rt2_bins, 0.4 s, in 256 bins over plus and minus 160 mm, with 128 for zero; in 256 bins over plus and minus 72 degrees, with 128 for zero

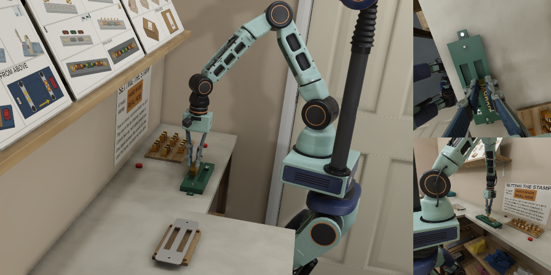R 413 178 899, 0 0 -100, 98 22 0, 15. Base. Camera -293 1864 1665, 34 -87 -35, -91 -40 10

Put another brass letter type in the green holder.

0 127 129 117 128 128 128 234 128 128 128
